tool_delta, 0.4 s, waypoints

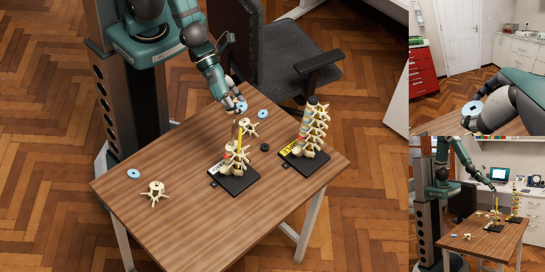R 104 1123 1011, 65 76 -10, -12 -3 -99, 20, tips 16 22 125, 15 70 126, 6 44 66. Base. Camera 2183, 0 78 63, 100 0 0

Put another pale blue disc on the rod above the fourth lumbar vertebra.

R480524498496503510486t500506499i500494498m500500500 B500500501
